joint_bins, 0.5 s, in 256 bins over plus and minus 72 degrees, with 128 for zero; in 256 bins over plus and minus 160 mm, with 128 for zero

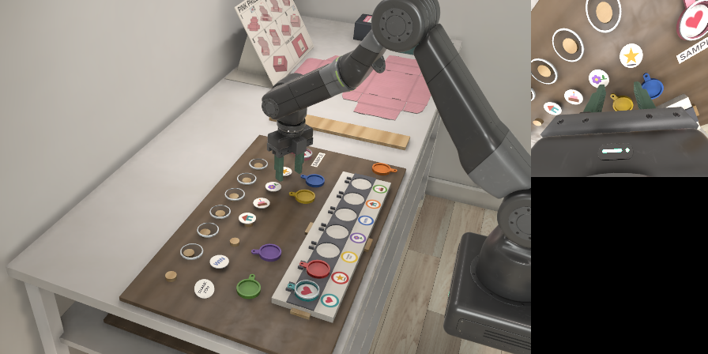R joints 11 52 73 0 55 21, 612 -169 58, -1 1 -100, -52 -85 0, 52. Torso joints 447. Base. Camera 223 1006 886, 30 -77 -56, -93 -37 2

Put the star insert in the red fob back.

134 136 114 128 135 122 119 128 128 128 128
